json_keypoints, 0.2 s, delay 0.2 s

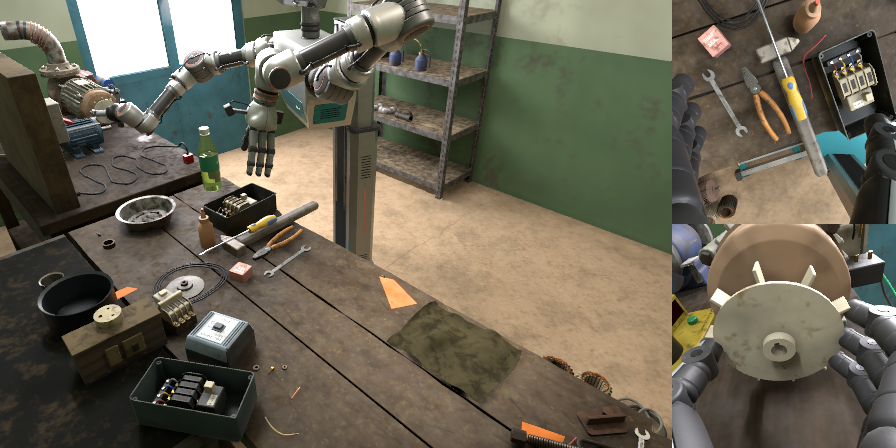R 765 -585 118, 39 -90 -18, -92 -37 -15, 90, tips 0 -58 145, 23 53 146, 0 50 146, -23 45 147. L 383 463 271, 30 -5 -95, 0 -100 6, 126, tips 0 76 145, 23 -74 146, 0 -74 147, -23 -73 146. Base. Camera 602 1569 757, -32 -79 -53, -92 38 0
{"right": {"points": [718.3, -476.6, 139.8, 815.7, -564.7, 126.2, 714.4, -605.2, 109.9], "thumb": [0.0, -58.3, 144.9], "index": [23.0, 52.6, 146.4], "middle": [0.0, 49.7, 146.4], "ring": [-23.0, 44.6, 146.8]}, "left": {"points": [347.8, 469.9, 385.7, 383.6, 390.4, 275.5, 383.1, 536.3, 267.0], "thumb": [0.0, 75.7, 144.9], "index": [23.0, -74.3, 146.3], "middle": [0.0, -73.6, 146.6], "ring": [-23.0, -73.5, 146.4]}, "base": [0.0, 0.0, 0.000]}

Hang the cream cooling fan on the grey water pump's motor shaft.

{"right": {"points": [721.4, -486.0, 139.7, 812.1, -576.8, 125.0, 724.6, -611.8, 110.9], "thumb": [0.0, -41.4, 145.5], "index": [23.0, 40.7, 147.0], "middle": [0.0, 39.5, 146.8], "ring": [-23.0, 39.6, 145.9]}, "left": {"points": [347.7, 469.9, 385.7, 383.5, 390.4, 275.5, 383.0, 536.3, 267.1], "index": [23.0, -74.4, 146.2], "middle": [0.0, -73.7, 146.5], "ring": [-23.0, -73.8, 146.2]}}
